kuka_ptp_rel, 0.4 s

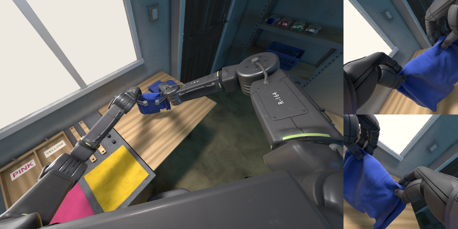R joints 90 23 -124 88 14 -44 111, 641 -61 234, 34 10 -94, 92 15 35, 1, tips 17 37 102, 18 52 106, 4 50 105, -11 44 102, -23 46 92. L joints 38 20 -47 89 6 -53 47, 641 63 235, 34 -14 -93, -93 10 -36, 0, tips 15 -38 102, 16 -52 106, 5 -50 105, -11 -43 101, -23 -45 92. Torso joints 867. Base. Head -11 54. Camera 127 -15 748, 57 -12 -81, -20 -98 0

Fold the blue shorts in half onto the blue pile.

R: PTP_REL {A1 -0.04, A2 0.09, A3 0.00, A4 -0.10, A5 -0.05, A6 0.20, A7 0.02}
R: GRIP(0.2)
L: PTP_REL {A1 0.10, A2 -0.20, A3 -0.07, A4 -0.23, A5 -0.09, A6 -0.03, A7 -0.01}
L: GRIP(0.0)
SET_base({forward 2.2, left -5.4, turn_left 0.34})
